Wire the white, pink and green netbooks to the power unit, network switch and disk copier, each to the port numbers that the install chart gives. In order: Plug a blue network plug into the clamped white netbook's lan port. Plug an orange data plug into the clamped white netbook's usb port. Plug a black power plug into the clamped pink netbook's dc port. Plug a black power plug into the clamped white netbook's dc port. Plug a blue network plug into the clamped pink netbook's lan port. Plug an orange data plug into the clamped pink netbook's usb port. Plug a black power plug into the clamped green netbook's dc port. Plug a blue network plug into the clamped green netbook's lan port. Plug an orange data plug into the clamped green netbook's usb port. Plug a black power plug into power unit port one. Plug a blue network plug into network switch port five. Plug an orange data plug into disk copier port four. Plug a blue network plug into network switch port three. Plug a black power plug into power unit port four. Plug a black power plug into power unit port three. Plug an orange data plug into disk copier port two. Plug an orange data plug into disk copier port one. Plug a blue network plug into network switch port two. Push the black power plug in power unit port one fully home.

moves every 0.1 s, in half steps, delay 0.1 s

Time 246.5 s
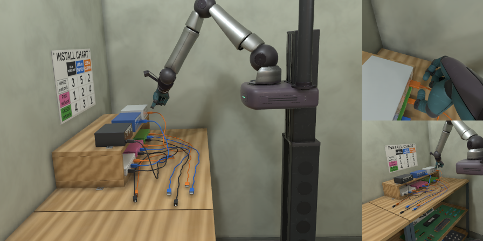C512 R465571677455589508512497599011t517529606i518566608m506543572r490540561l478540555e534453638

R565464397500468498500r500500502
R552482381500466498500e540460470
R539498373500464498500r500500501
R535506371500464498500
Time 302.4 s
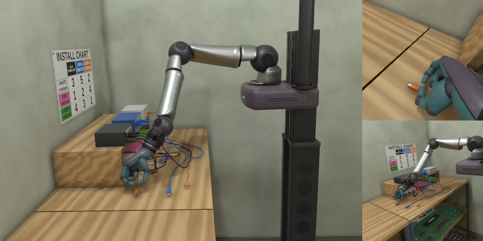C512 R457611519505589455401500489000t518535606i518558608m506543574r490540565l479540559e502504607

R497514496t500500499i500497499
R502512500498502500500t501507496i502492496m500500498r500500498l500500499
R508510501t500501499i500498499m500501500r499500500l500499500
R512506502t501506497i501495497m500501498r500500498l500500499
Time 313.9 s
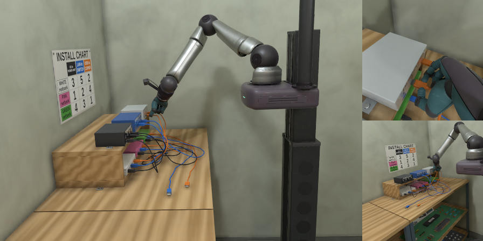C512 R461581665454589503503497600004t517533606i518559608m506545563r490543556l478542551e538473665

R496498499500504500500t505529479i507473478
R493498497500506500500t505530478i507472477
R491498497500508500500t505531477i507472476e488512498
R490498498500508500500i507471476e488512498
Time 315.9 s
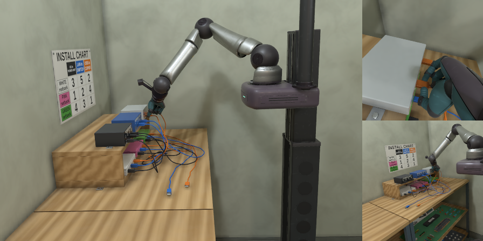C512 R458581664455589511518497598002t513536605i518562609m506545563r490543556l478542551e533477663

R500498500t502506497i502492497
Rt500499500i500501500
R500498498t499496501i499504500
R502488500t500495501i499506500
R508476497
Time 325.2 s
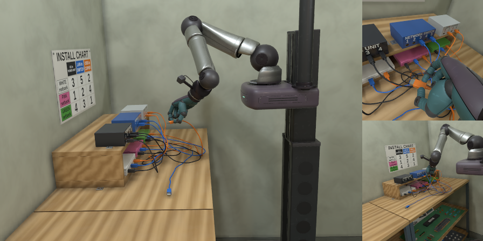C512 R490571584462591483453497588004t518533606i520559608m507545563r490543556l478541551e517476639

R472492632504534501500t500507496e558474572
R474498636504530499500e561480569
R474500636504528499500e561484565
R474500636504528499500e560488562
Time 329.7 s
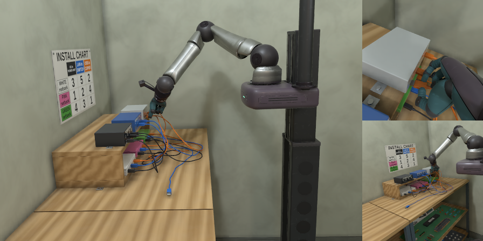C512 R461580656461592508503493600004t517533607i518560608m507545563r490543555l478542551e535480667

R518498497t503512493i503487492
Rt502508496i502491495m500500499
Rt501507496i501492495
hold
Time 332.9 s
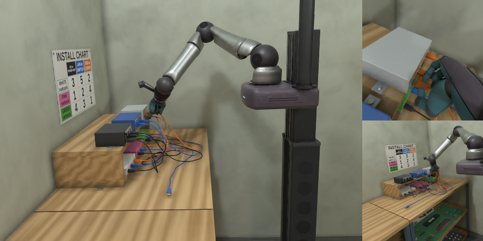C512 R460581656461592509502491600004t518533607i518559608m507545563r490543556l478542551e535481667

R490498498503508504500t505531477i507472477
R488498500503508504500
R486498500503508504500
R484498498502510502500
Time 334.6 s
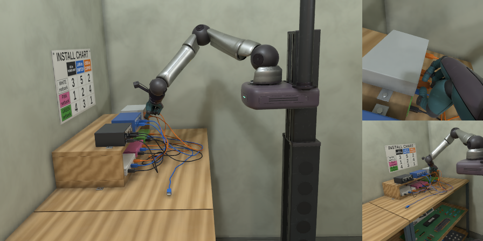C512 R457581656460590516517490598003t515535606i518562609m507545563r489543556l478541550e529484663

hold
R488500500497502505500
Rt508527480
hold
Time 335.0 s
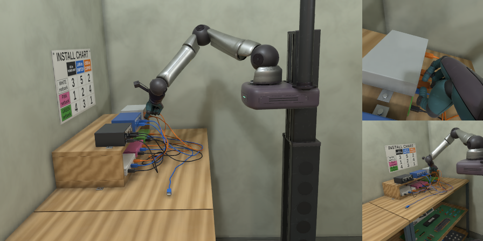C512 R457581656459590515519492598003t515536605i518562609m507545563r489543556l478541550e530484663

hold
R486498500498502500500
hold
Rt507528479i508469476
hold
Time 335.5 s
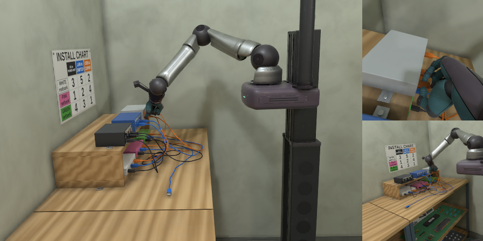C512 R457581656459590515520493598003t515536605i518562609m507545563r489543556l478541550e530485663

hold
hold
R496500499t504517490i504480489
R502500500502500500500t500502499i500497499
R504500499t500498500i500502500
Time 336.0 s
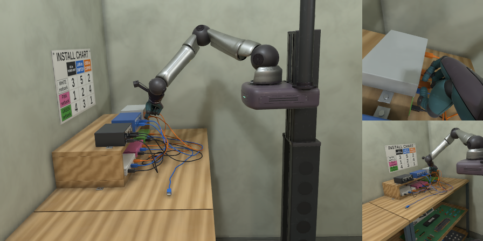C512 R457581656459590515521493598002t514536605i518562609m507545563r489543556l478541550e530485663

R504498499t500496500i500504500
R506488499
R510474498
R519460493498496500500i499501500
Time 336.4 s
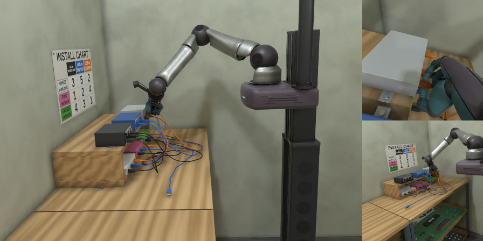C512 R457580656459590516521492598007t514533605i518565609m507545563r489543556l478541550e529484663

R532452483498492500500t502499500i500499499m500499505r500498504l501498502e530462510
R549444466498486500500t503499501m500499506r500499503l501498505e540450510
R567438449500482500500m500500506r500498507l500499504e545442505
R574440428500474500500t502499501i500499500m500500506r500500504l500499506e544436497
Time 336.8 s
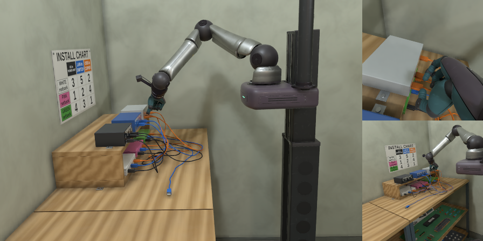C512 R461573653458590513517493598008t516531606i518565608m507544567r490542558l478540553e534478665

R573448408498468500500m500500505e535442491
R555470386498460500500r500500502l501500504e514458486
R539488373496454499500m500500502r500500502e490482477
R524504365498452498500e469498470
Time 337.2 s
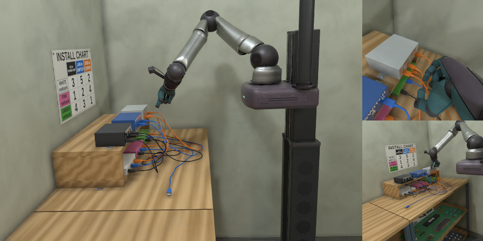C512 R473564639456590506500494600008t517530607i518564608m507544573r490541563l478539559e540468664

R519510363496450499500r500500502e463506467
R517512362496450501500e456512466
R517512364496450501500r500499501e454516465
R517510364496450501500e451518459
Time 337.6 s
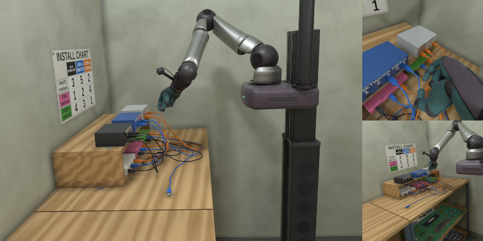C512 R476566616457590492472495596008t517530607i518564608m507544574r490541565l479539560e535468658

R515510364496452501500e451520455
R515510362496450501500e450520451
R515512362496450501500e449524447
R517512362496450501500e451524445
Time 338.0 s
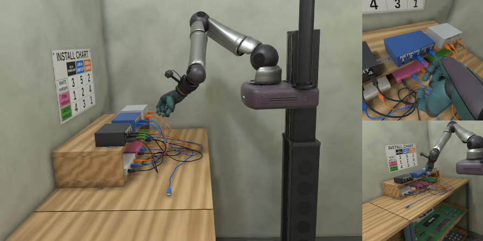C512 R479568592461590479446497584008t517530607i518564608m507544574r490540566l479539560e526471651

R515512364496452501500e453524443
R515510364496452501500e457526442
R515510364496450501500e459528442
R515512364498450500500e460528439
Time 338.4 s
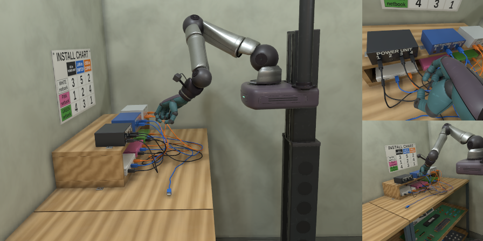C512 R482570568469589467425498566008t517530607i518564608m507544574r490540566l479539560e518475641

R514516366498450500500e462530439
R513528373496450501500e465536441
R512544383496450499500e466548449
R510572405496452501500e465566459
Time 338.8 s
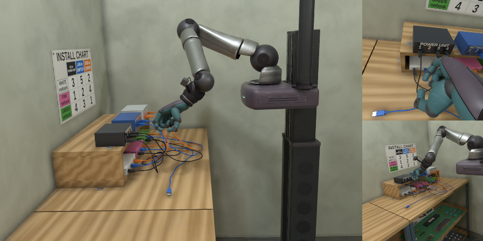C512 R484573545480589459409499541008t518530607i518564608m507544574r490540566l479539560e512480630

R507598428496456501500e467586469
R503620455496460501500e471598484
R502626475496466501500e478602499
R501614492498472500500e486596502
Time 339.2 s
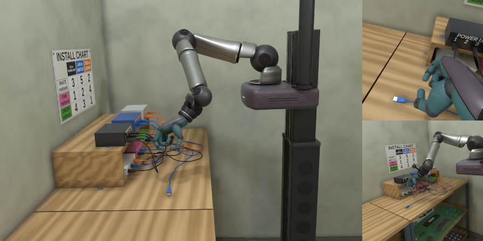C512 R486587530492588453401500516008t518530607i518564608m507544574r490540566l479539560e506493624

R502598498498478500500
R502572502498484500500
R502552502498490500500
hold
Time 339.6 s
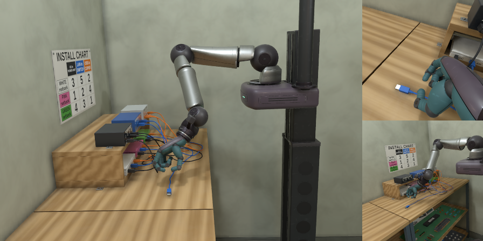C512 R486605528499588452400500501008t518530607i518564608m507544574r490540566l479539560e504507624

R502512502500498500500
hold
hold
hold
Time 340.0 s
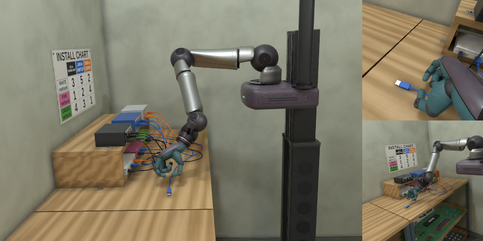C512 R486609528500588452400500498008t518530607i518564608m507544574r490540566l479539560e504510624

hold
hold
R500498502
R501496504
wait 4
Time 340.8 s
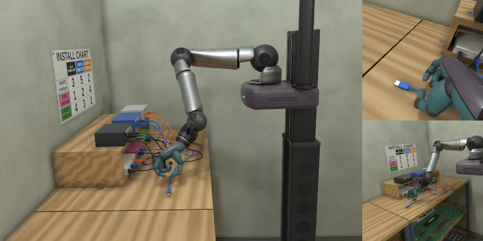C512 R486608529500588452400500499008t518530607i518564608m507544574r490540566l479539560e504509624

R502506490t500498500i500501500
R502514475
R502524459
R503530451500502500500
R503532457
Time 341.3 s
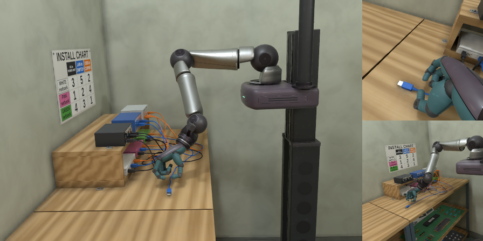C512 R486610525500588452400500499011t517529607i518565608m507544574r490540566l479539560e503511621

R503532467
R503528483
R501522494e501528494
R502514500
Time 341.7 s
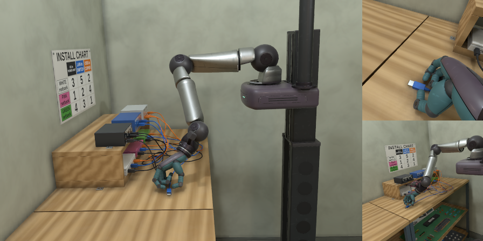C512 R486616519500588452400500499011t517529607i518565608m507544574r490540566l479539560e502517614

hold
hold
hold
Rt500505500i501495500
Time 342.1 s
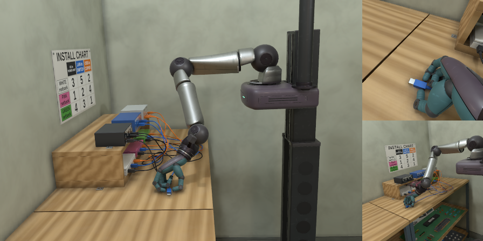C512 R486618519500588452400500499011t517529607i518565608m507544574r490540566l479539560e503519614

hold
Ri500495500
Rt500502500i500495500
Rt500500498i500497498
Rt501506496i502491495m500500498r500500498l500500498
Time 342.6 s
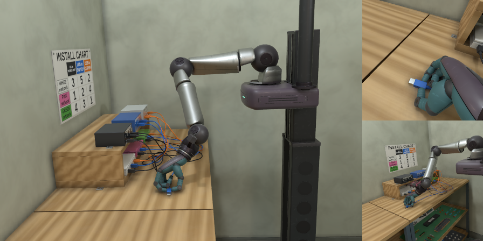C512 R486618519500588452400500499004t517533607i518560609m507544574r490540566l479539560e503519614

Rt502513492i503487491m500500497r500500497
Rt502515492i503486491m500500497l501500497
Rt502517492i503484491m500500497r500500497
Rm500500497r500500497l501501497
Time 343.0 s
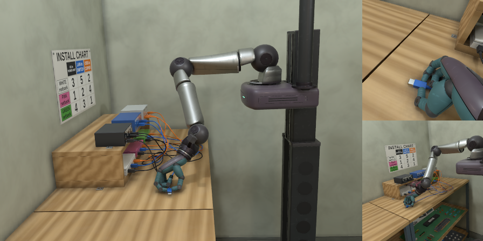C512 R486618519500588452400500499003t518533606i520559608m507544571r490540563l479539558e503519614

R502496502i503483490m500500497
R502486502m500500497r500501497l500500498
R502472502t501517490m500500497l500500498
R503456508500504500500
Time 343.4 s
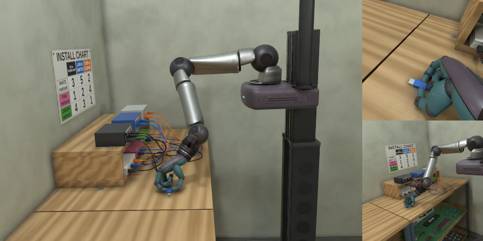C512 R486618519500588452400500499003t518533607i519558608m507544568r490541560l479540555e503519614

R502444516500508500500m500500497r500501497l500501498
R504432536502518500500
R506422554502528500500
R507414570504538499500t502516491m500501499r500501499l500501499e508438537
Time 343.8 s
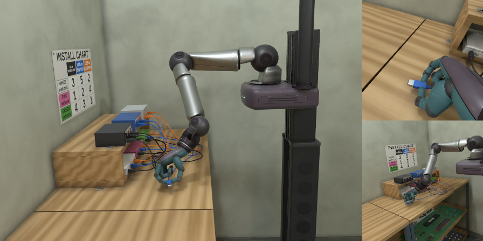C512 R486609521498588452400500504003t517533606i520559609m507544564r490542557l478541552e502512616

R508410576504542499500e511442535
R505416574506546499500e511444529
R502422568506546499500e511450519
R499432561506548499500e508460511
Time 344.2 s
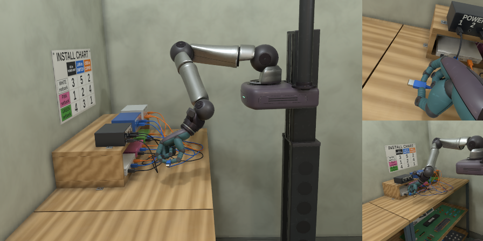C512 R486595533488589455404500526003t518533606i520559609m507545563r490543556l478542551e504502622

R497438557504548499500
R494444554504548499500
R494448552504548499500
R492452550506548499500
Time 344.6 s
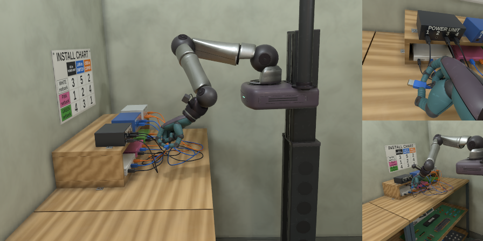C512 R485584543477590462414499552003t518533606i520559609m507545563r490543556l478542551e505495624

R491452548506548499500
R490454550506546499500
R490456554504546499500e505486507
R490462564504546497500e507490519
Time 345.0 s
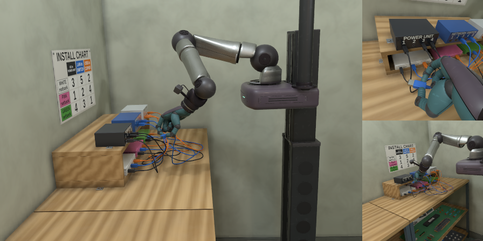C512 R483576551468591473432498573003t518533606i520559609m507545563r490543556l478542551e506491623

R487466573504548499500e508492525
R485474587506548499500e511486533
R483484602506546499500e519466533
R481492614506546499500e525460541
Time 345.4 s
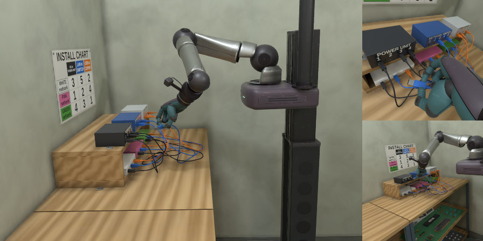C512 R480571563463592484454497589003t518533606i520559609m507545563r490543556l478542551e508489627

R479498625504546499500
R477500629504546499500
R477502629504544499500
R475506623504540499500e525502557
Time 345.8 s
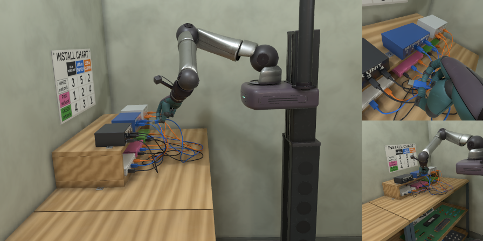C512 R476570583461592497479494598003t518533606i520559609m507545563r490543556l478542551e512484635

R472512610504536499500e520510550
R467522588504528499500
R463530564502520500500
R462536542502512500500
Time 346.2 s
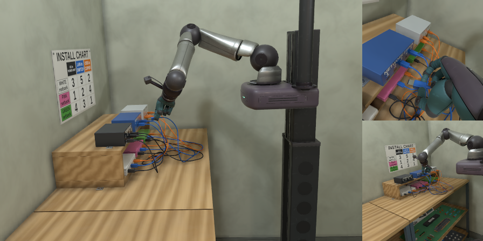C512 R471572603462592507500493600003t518533606i520559609m507545563r490543556l478542551e516485644

R464536528502508500500
R471532519
R477524510t503516491i502483488
R488516504
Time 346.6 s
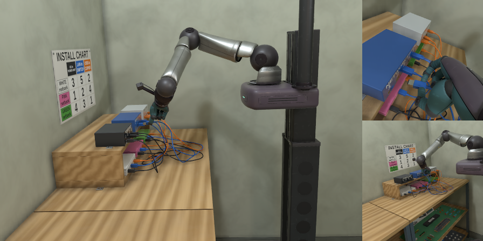C512 R465578609463592510507491599003t518533606i520559609m507545563r490543556l478542551e514489644

hold
hold
hold
hold
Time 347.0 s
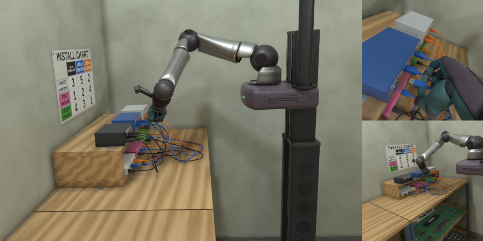C512 R463580609463592511506491599003t519533606i519558608m507545563r490543556l478542551e514490644

hold
hold
R502498500
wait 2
R496498501498500500500
R492498501496498501500
R488498500
R486498500
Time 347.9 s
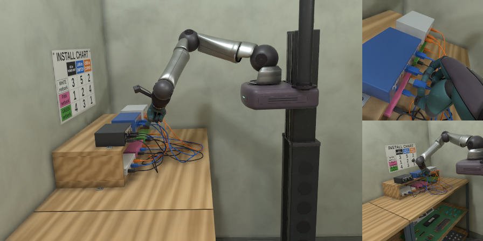C512 R462580609463592509506492600003t519533606i519558608m507545563r490543556l478542551e514490644

R488498500498498500500
R490498502
R492498501
R492498503
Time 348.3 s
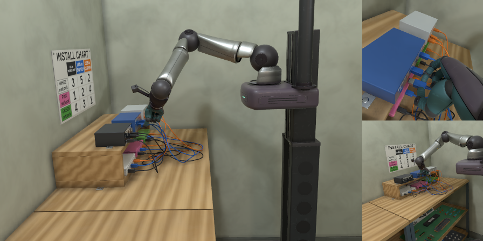C512 R460580609463592508505493600003t519533606i519558608m507545563r490543556l478542551e514490644

R492498501
R492498501
R494498501
hold
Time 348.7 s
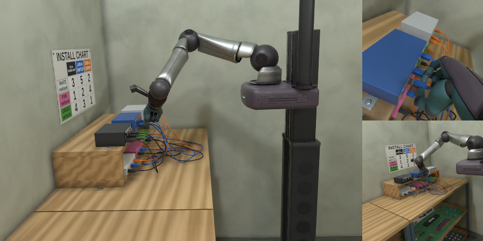C512 R459580609463592508505493600003t519533607i519558608m507545563r490543556l478542551e514490644

hold
R494500501501502504500t502519489i504481486
R492500501501504506500t503528480i506474477
R492502501503506508500t504529479i507473476
R490500502503506508500t504530478i508472475
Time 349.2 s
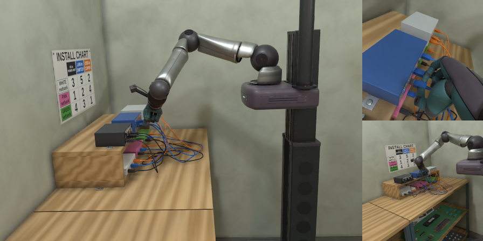C512 R458580609462592509506493600003t519533607i518559608m507545563r490543556l478542551e513491643

R488500502503506506500
R486500502501506506500
R486500502501506504500
R484500502500506502500
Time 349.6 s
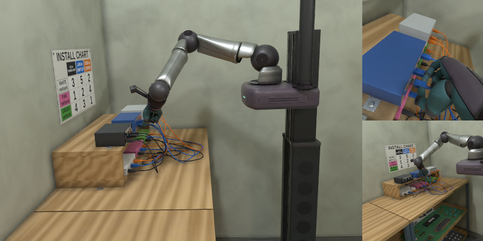C512 R458580608459591512510492599003t518534606i518559608m507545563r490543556l478542551e512492641

R486500504
R486500504500504500500
hold
hold
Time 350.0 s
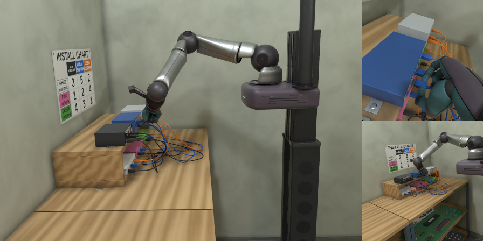C512 R457580608459590513513492599003t518535606i518560609m507545563r490543556l478542551e512492640

hold
hold
R496500503t504526482i507473480e501506506
R502498500t502512494i503487494
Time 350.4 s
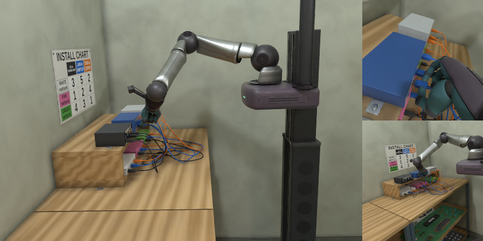C512 R456580608459590513514492599002t517535606i518560609m507545563r490543556l478542551e511492640

Rt500499500i500501500
R502498500t500497500i499503500
R504498499502498502500t500495500i499505500
R510498500506496501500t500496500i499504500
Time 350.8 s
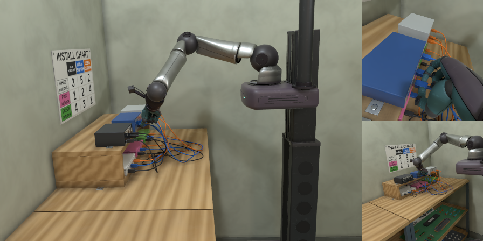C512 R456580608459590513514492599004t518533606i518561609m507545563r490543556l478542551e511493641

R516500502511494504500t500498500
R519500503515492506500
R521500503517492507500i500500499m500499503r500499502l500499502
R521500503517492505500i500499499m500499507r500499504l501498503
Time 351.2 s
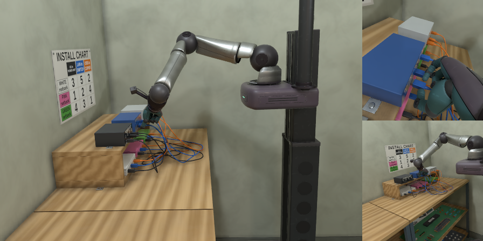C512 R458580609457589517511487599010t518530606i518565609m507545563r490543556l478542551e511492639

R517500503513494504500m500498507r500497505l501498506
R512500502509494505500m499500506r500499506l500500504
Rm499500504l500500503
R504500501502498502500m500500503r500501503l500500502
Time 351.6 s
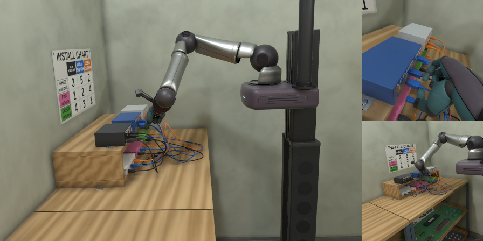C512 R460580609454586522507479598009t518530606i518564608m507543571r490540562l478540556e510492637

Rm500500502r500500502
Rr500500502
Rl501500501
hold
R502502500500504500500t500505500i501495500l500499501
R502504498500510500500e491508481
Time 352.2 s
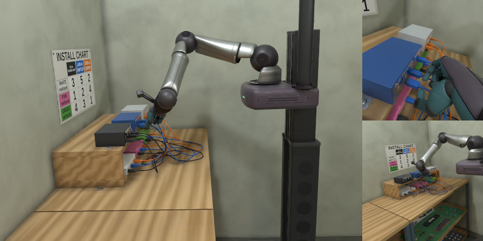C512 R461580609453585522507478597009t518530606i518564608m506543574r490541566l479540559e510492637

R501506496500512500500i501495500e490504477
Ri501495500
Ri500495500m500500501
R502500502500502500500t500497500i500495500l501500500
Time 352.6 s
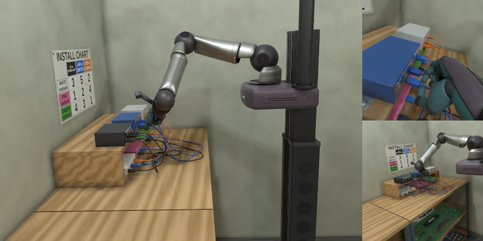C512 R461581609454585525512478597001t518535606i519558608m506543574r490541566l478539560e509493634

R500498502t500503498i500495497
R496498503500502500500t502514492i503487490m500500497r500500497l501501498e498494490
R492498503500504500500t502517491i504485489l501500497e498490488
R490498504500504500500m500500497r500500497
